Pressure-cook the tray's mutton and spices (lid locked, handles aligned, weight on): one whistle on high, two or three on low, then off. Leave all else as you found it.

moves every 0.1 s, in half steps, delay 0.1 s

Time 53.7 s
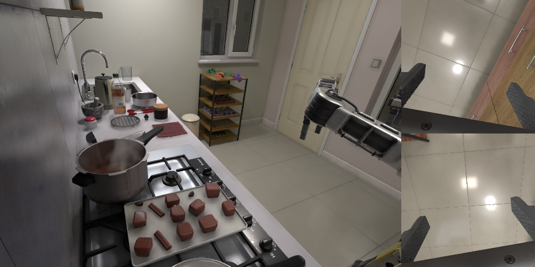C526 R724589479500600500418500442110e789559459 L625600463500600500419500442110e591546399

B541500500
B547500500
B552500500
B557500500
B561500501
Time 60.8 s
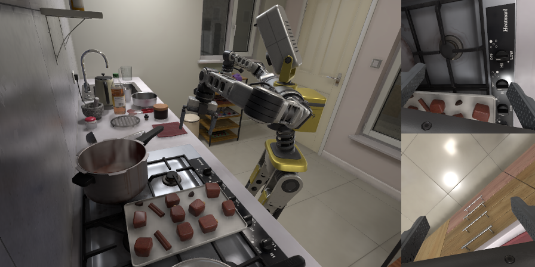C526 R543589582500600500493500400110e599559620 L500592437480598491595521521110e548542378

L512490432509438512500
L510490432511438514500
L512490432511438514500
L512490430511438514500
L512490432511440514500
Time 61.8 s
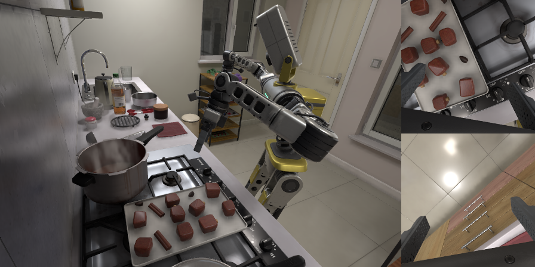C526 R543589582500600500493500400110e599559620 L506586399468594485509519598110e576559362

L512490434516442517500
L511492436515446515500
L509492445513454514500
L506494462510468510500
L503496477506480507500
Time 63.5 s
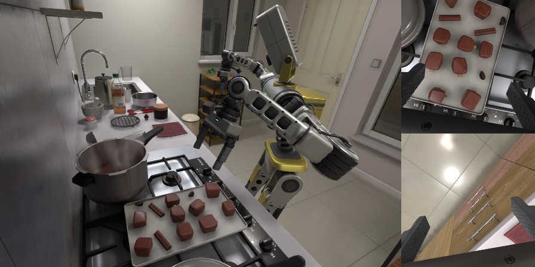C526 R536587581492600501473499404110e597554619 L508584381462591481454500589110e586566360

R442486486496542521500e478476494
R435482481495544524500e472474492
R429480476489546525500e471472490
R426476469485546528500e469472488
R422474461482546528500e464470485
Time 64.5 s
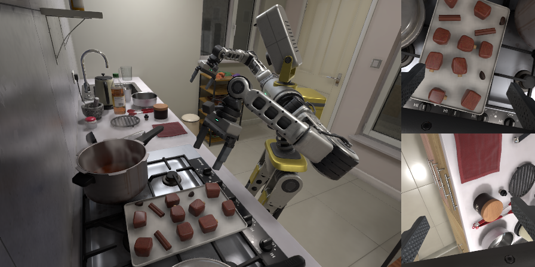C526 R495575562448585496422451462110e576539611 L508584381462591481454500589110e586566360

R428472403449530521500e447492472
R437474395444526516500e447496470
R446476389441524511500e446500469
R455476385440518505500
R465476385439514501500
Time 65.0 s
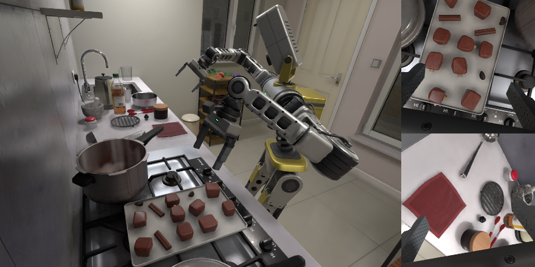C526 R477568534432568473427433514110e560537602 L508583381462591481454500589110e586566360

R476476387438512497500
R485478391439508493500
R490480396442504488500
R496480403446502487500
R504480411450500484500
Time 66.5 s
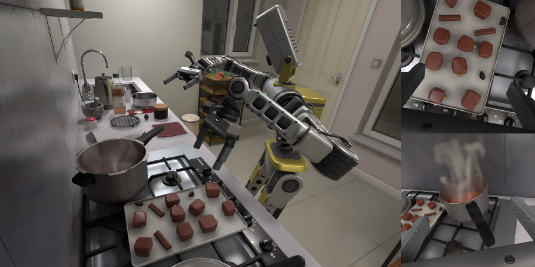C526 R474556480442529424421500561110e540546585 L508584381462591481454500589110e586566360

R492512493503498497460 L483500485497502505500
R485530487511494494460 L463498469494504509500
R472556475520490490470 L437498446491508516500
R462576465528486486500 L420496433490510521500
R457590460531484483500 L430496441492508518500
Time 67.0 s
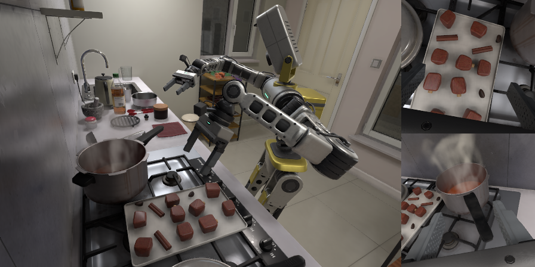C526 R468568475450544425416499555065e534548577 L496583371452585478459500591110e584565360

R457592460533482483500 L452496459493506514500
R459590462531482483500 L477496480
R464582465530484485500 L492500493
R472562475522490489500
R481536486515494493500
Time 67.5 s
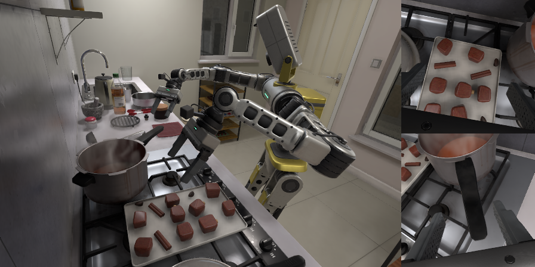C526 R457590466470569434409500541065e526557552 L489583365446581477461500592110e583565360

R489516496 L502498502
R496504501502500500500
R498500502
hold
R500502498
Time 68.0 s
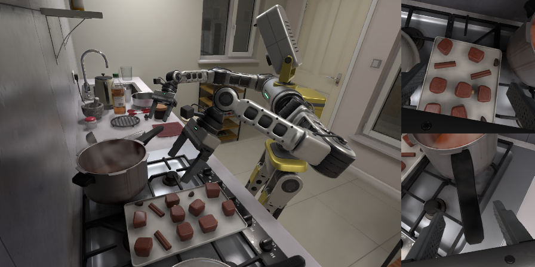C526 R456592465472572436408500540065e526558548 L489582365446581477461500592110e583565360

R497514495
R496526489
R492538483
R491544479
R491548479
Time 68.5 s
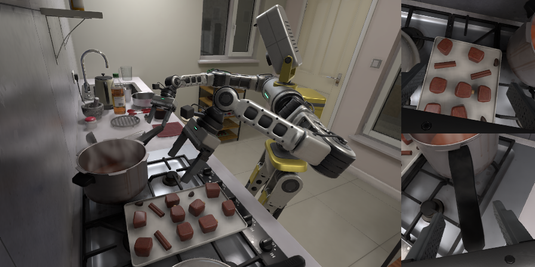C526 R455600462472572436408500540065e525563543 L489582365446581477461500592110e583565360

R492544481
R493538485
R496530489500500500460
R498516492500500500460
R500506498500500500460
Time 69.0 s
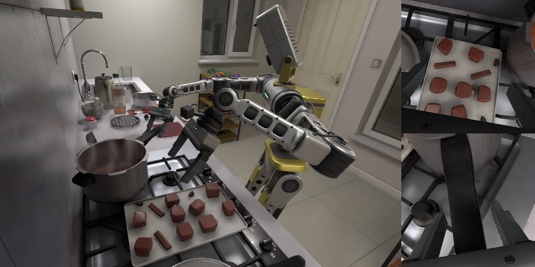C526 R453609458472572436408500540036e526568537 L489582365446581477461500592110e583565360

R498500500500500502464
hold
hold
hold
hold
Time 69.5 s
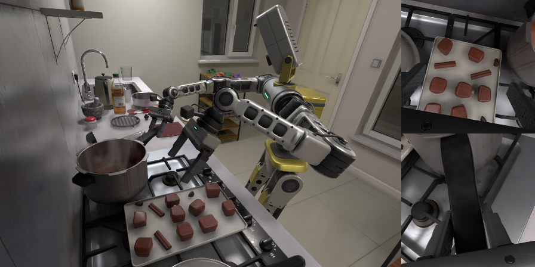C526 R453609458472572436408500540036e526568537 L489582365446581477461500592110e583565360

R507500496500506502500
R517500492500510502500
R524500489500514502500
R530500485500518500500
R533500483500520500500
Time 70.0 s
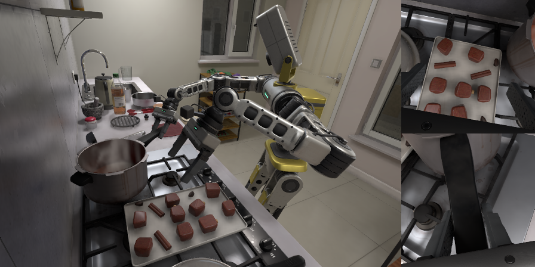C526 R458609456465572440413499550036e525564542 L489582365446581477461500592110e583565360

R536500478500520500500
R540500475500520498500
R541500473500522498500
R540500469498522498500
R536500468498522498500
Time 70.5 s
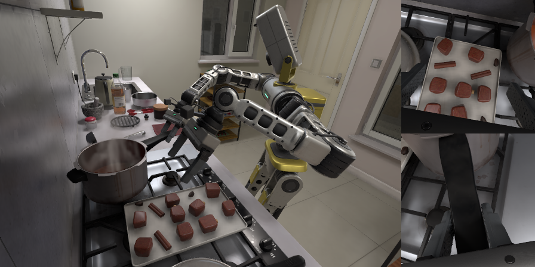C526 R468609449452572449426499568036e527552538 L489582365446581477461500592110e583565360

R534500468498522498500
R530500469498522498500
R526500470498520498500e515480456
R523500473500518498500e514488458
R520500477500516498500e508502470
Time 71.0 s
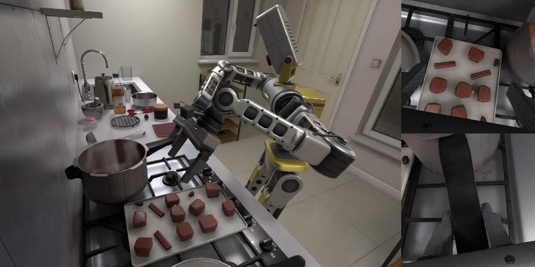C526 R475609440443572459441499581036e530546527 L489582365446581477461500592110e583565360

R513500483498512498500e504508481
R506498491498508500500e502506489
Re501502494
hold
hold
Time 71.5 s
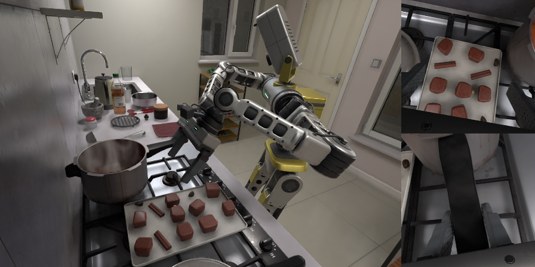C526 R477609438441572463446499584036e531547523 L489582365446581477461500592110e584565360

hold
hold
R498498500500500500534
hold
R500500500
hold
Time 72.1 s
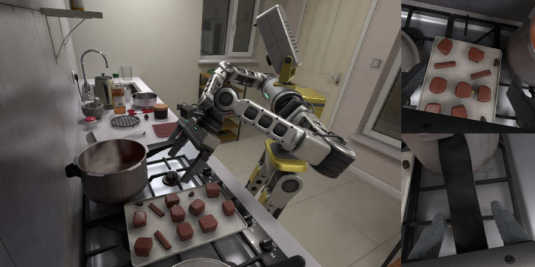C526 R477609438441572463446499584070e531547524 L489582365446581477461500592110e583565360

R506492501 L506508507501502496460
R514472507 L517522521502504489460
R520442518498500500540 L533542540506508480460
R527412531497498503500 L552562561510512469500
R521400551490492508500 L563576576512514461500
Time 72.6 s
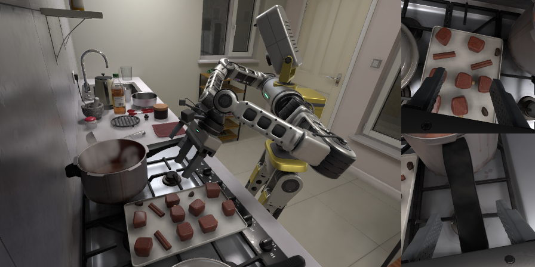C526 R480600441441571462446500584104e532539530 L494589371454587482465501594061e584565360

R505406571481482518500 L569582581513516456500
R494414585477476525500 L569580581515516456500
R489416590473474526500e515490646 L568578580514516458500
R489418590473474526500e523508644 L559566567511514465500
R489420590473474528500e531524636 L543546546509510474500
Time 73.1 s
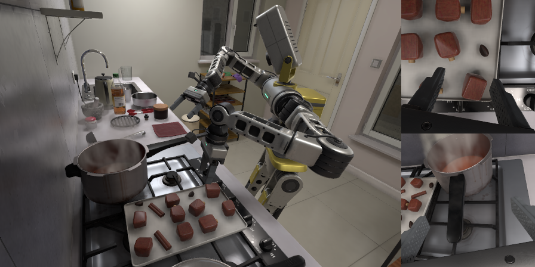C526 R481575461438549439431502572110e536533566 L513611392490599496480502598061e581565361

R492432577477478525500e534526609 L524526528507506484500
R493452555483484516500
R496472529490492508500
R498490511497498505500
R498500502
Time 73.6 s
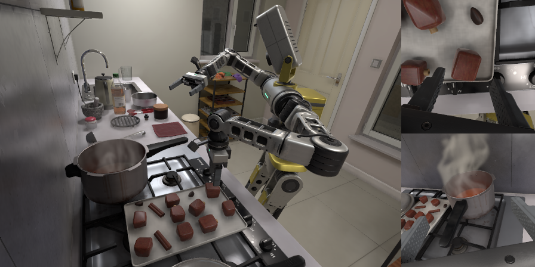C526 R480561477442527424421500561110e543537584 L518616397500600500484500599061e580565361

hold
L500500500
hold
L500504500
L500518500500498500500
L502534498500496500500
L502546498500496500500
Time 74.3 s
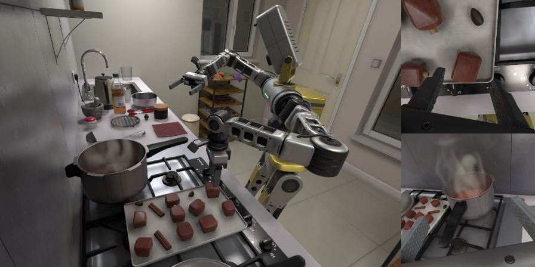C526 R480561477441527424421499561110e542537584 L518618397500600500483500599061e580565361

L502550498
L500546500500498500500
L500538500500498500497
L500520500
L500506500
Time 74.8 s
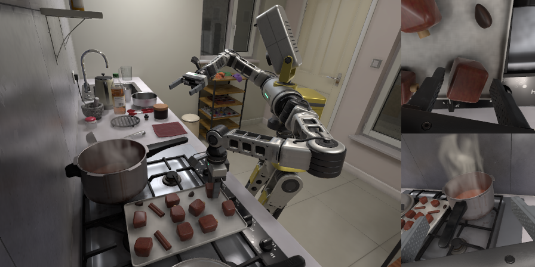C526 R480561477441527424421499561110e542537584 L518630397500600500481500598058e580566361

L500500500500500500497
hold
L500500500500502500497
hold
L500500500500500500497
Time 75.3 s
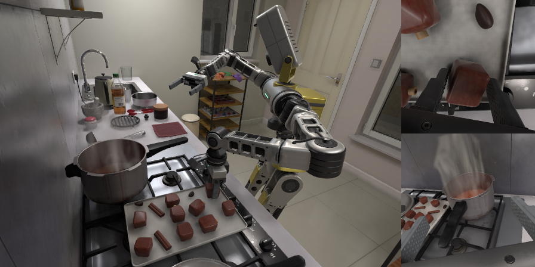C526 R480561477441527424421499561110e542537584 L518630397500600500482500598052e580566361

hold
L500500500500500500497
hold
L500500500500500500497
hold
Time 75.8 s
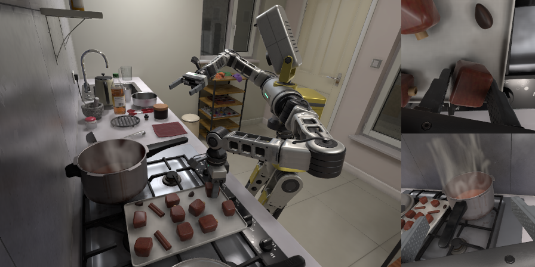C526 R480561477441527424421499561110e542537584 L518630397500600500481500598043e580566361

L500500500500500500497
hold
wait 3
L500478500
L496452499
L475424499497500507500
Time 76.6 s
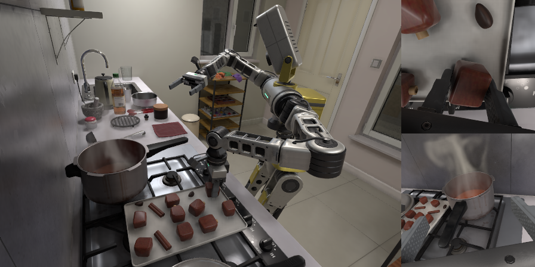C526 R480561477441527424421499561110e542537584 L518628397500600500481500598042e580566361

L448408497492500512500
L419412495488500519500
L396426493487500523500e438460517
L386434494485498526500
L386432494485498528500
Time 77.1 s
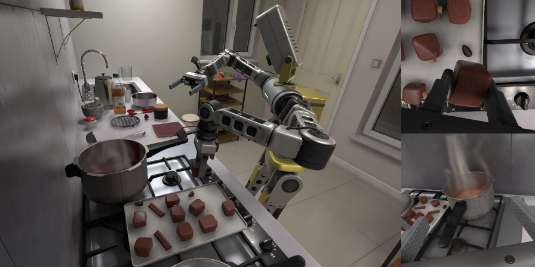C526 R480561477441527424421499561110e542537584 L498605396484598491481505598042e567557365

L386436494485500528500
L384438492485500528500
L378452493485500528500
L374466494485502526500e434474545
L372482493487500523500e431482551
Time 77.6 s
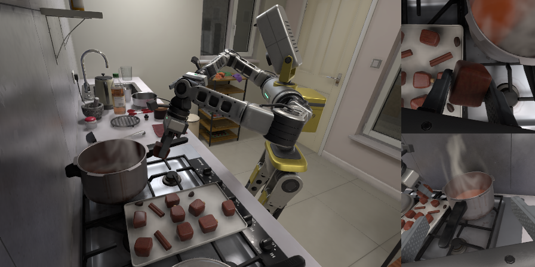C526 R480561477441527424421499561110e542537584 L466589395460589479478513597042e549549375

L370492493489500523500e429492558
L370500493490500521500
L372502493488500521500
L382518494490500519500
L401538495491502516500
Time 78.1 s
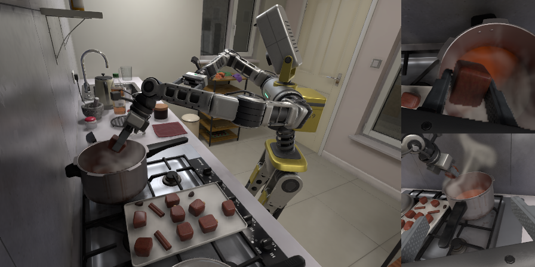C526 R480561477441527424421499561110e542537584 L431587394444578471475518595042e530550395

L436564495494502511500
L471584496495500507500
L491592498
L500592498
L500592500
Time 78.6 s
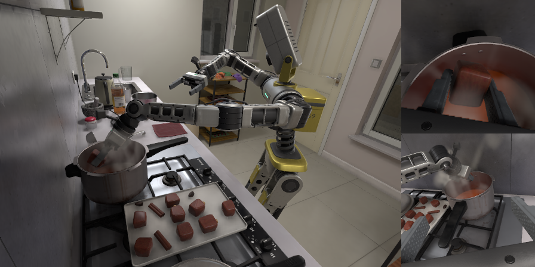C526 R480561477441527424421499561110e542537584 L419606394439573468474520594042e524562403

L500588498
L500574500
L502556502500500500516
L502530500
hold
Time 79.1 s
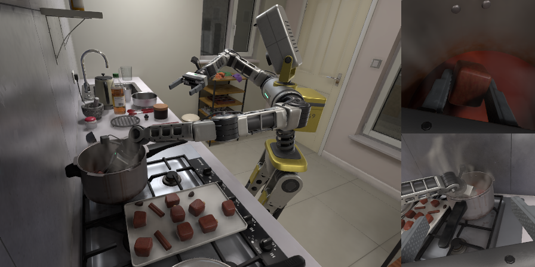C526 R480561477441527424421499561110e542537584 L420626394439573468474520594058e523571405

hold
hold
hold
L500478500
L500452500
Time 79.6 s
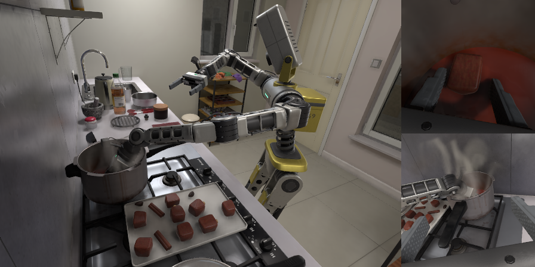C526 R480561477441527424421499561110e542537584 L420626394439573468474520594058e523570405

L500418500
L500392500
L504380499
L516384499502500498500
L550412493505498493500e536442456
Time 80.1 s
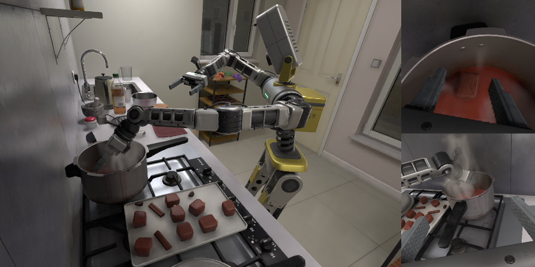C526 R480561477441527424421500561110e542537584 L420600394439573468474520595058e526557400

L588442489508498488500
L613476484511498483500
L623496484513496483500
L625506483512496481500
L628508485510496481515
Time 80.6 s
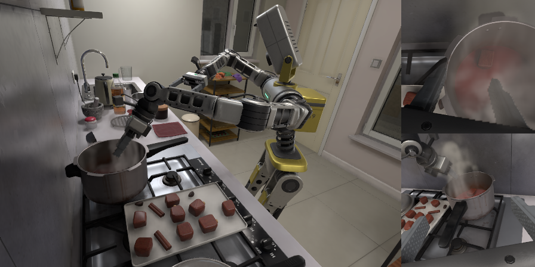C526 R480561477441527424421499561110e542537584 L447589390449582473474515595058e544550379

L628516485512496481500
L626526485514496479500
L621538484513496477500
L620548487513496475500
L620552487515496474500
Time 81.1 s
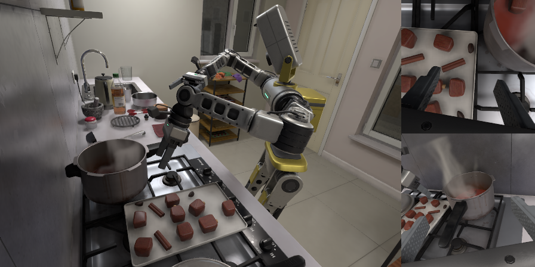C526 R480561477441527424421500561110e542537584 L480595385466592481473510596073e566557365

L622552486515496476500
L622550486515496476500
L620550489515494476500
L618550489515494476500e583542497
L614548488513496477500e580542501
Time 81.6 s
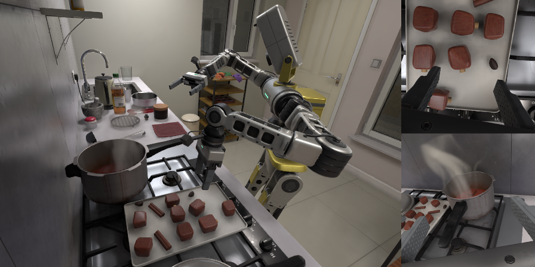C526 R480561477441527424421500561110e543537584 L513608381487599493471503596073e589568360

L590536491510498481500e562532505
L560524493507498486500e538520506
L530514498504498491500
hold
hold
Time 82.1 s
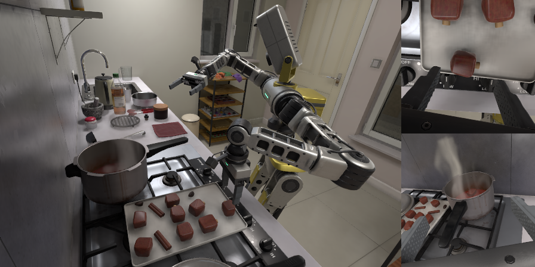C526 R480561477441527424421499561110e542537584 L530615379500600500469500595073e599573361

hold
L499518496500502500497
L499536496500504502496
L499548496
L500550498500502500500
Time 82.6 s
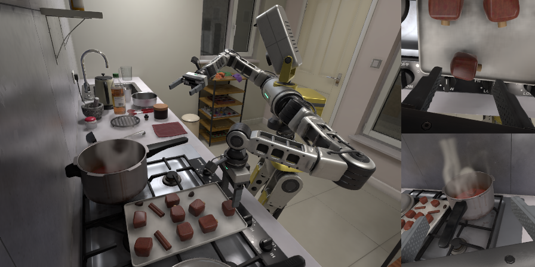C526 R480561477441527424421499561110e542537584 L530621378500600500471500596069e600573361

L500546500
L500538500500500500497
L500522500500500502496
hold
L500500500500500500497
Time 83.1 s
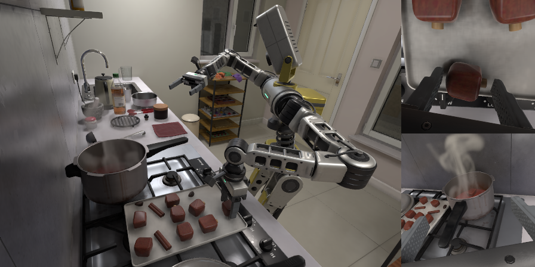C526 R480561477441527424421499561110e542537584 L530630378500600500471500596065e601573361

hold
L500498500500500500497
hold
L500500500500500500497
hold
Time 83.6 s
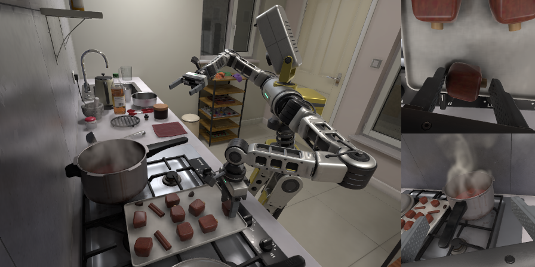C526 R480561477441527424421499561110e542537584 L530630378500600500471500596056e601573361

L500500500500500500497
hold
L500500500500500500497
hold
hold
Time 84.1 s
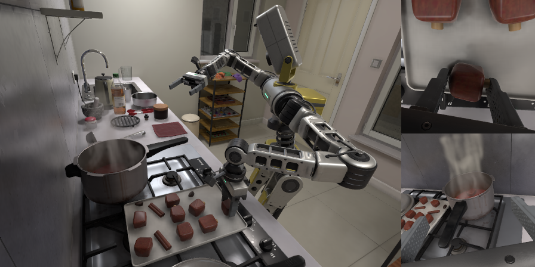C526 R480561477441527424421499561110e542537584 L530630378500600500471500596050e600573361

L500500500500500500497
hold
hold
hold
L500480500e500510502
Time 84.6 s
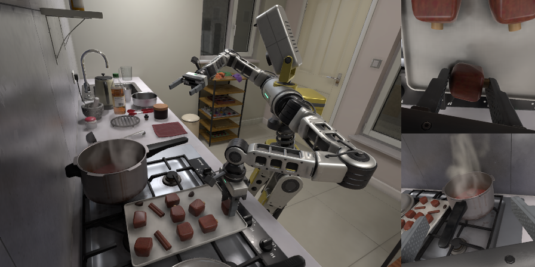C526 R480561477441527424421499561110e542537584 L530630378500600500471500596049e600573361

L496456501
L477430505501500504500
L453416512500500508500
L422422519497500517500
L399440526498500521500
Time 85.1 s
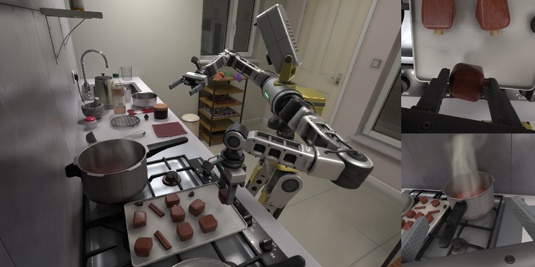C526 R480561477441527424421499561110e542537584 L523614380495600500471499596049e592570360

L391448527499500523500
L389450526497500523500
L389450526497500525500
L389450528499500525500
L389448528499500525500
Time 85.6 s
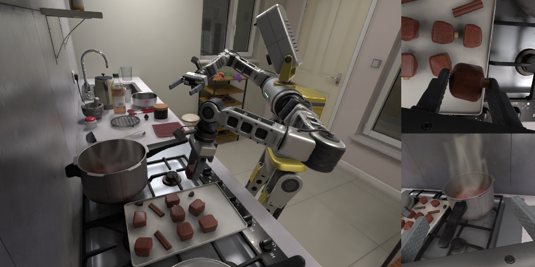C526 R480561477441527424421499561110e542537584 L493600388474596498472494596049e572559363

L387450526497500523500
L385458527497500523500e429462533
L383468527497500523500
L383478527497498523500
L381490527498500521500
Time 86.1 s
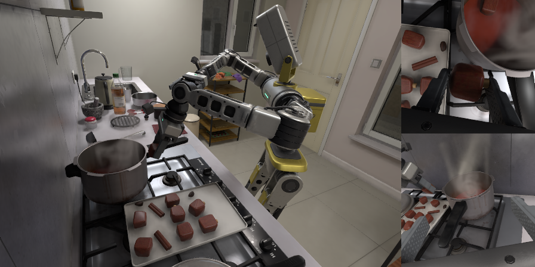C526 R480561477441527424421499561110e542537584 L462588397454589497474490596049e552550373

L379496528498500521500
L379498528498500521500
L379500528496500521500
L383504525496500521500
L400522521498500519500
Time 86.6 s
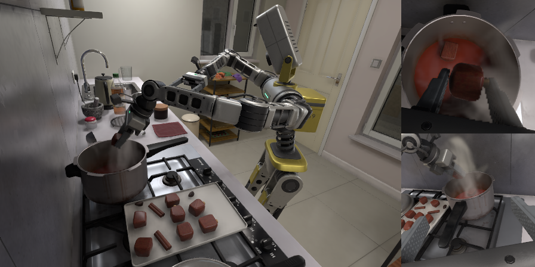C526 R480561477441527424421499561110e542537584 L430587406439579496476486596049e531551393

L422546517499498515500
L455568508498498509500
L480580500
L495584495498500502500
L500586498e500534500
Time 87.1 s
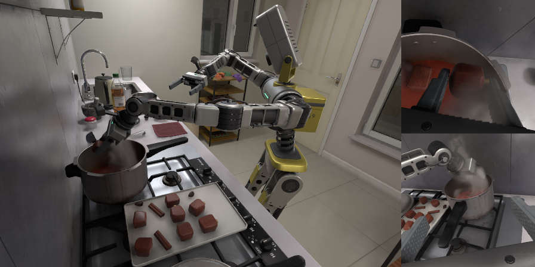C526 R480561477441527424421499561110e542537584 L415603410432573495477485596049e524562403

L502586498e497532503
L502582500
L502570500
L500552500500500500516
L500526500
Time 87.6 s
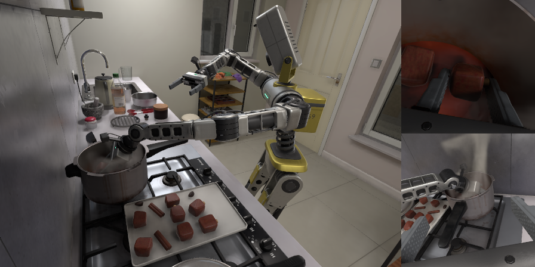C526 R480561477441527424421499561110e543537584 L415624409432573495477485596049e523571405

L500508500
hold
hold
hold
hold
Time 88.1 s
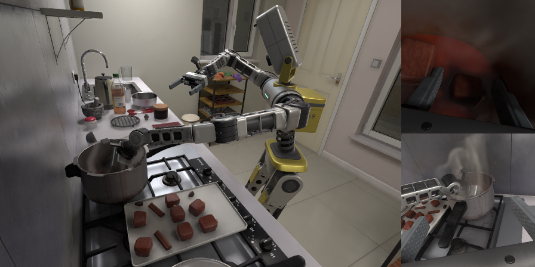C526 R480561477441527424421499561110e543537584 L415627409432573495477485596065e523571406

L500478500
L500454500
L500420498
L502396498
L505382497
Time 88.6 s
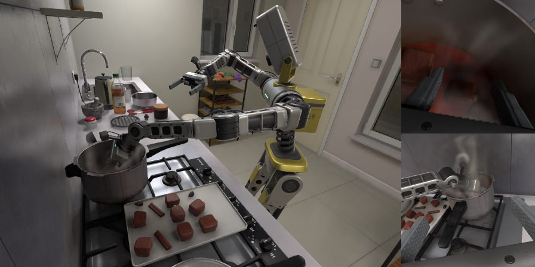C526 R480561477441527424421499561110e543537584 L415614409432573495477485596065e524563403

L515388495502500498500
L546414478500500492500
L580448461501498487500
L601478448503498485500
L609496446503498483500
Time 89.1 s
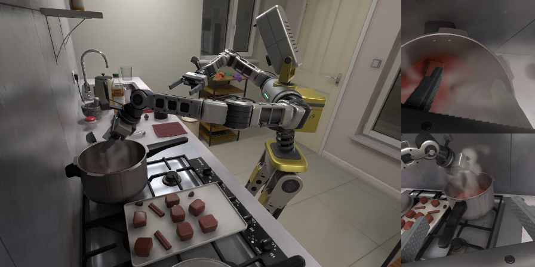C526 R480561477441527424421500561110e543537584 L428591403437577495475485596065e535552388

L611506446502498481500
L613508445502498481500e582502433
L613510445504498481500e584506441
L613514447504498479497e578510453
L610526448503498477500
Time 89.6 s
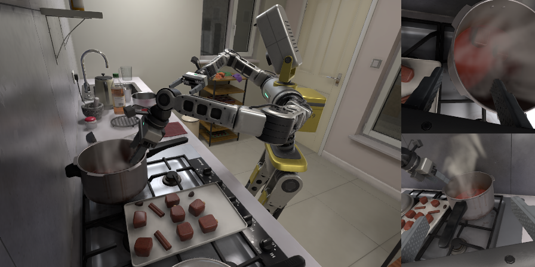C526 R480561477441527424421499561110e542537584 L458591387450586496471488595065e557553370

L610538448504498472497
L608548448504498471500
L606552451504496469497
L606556453505496468500
L606554453505496468500
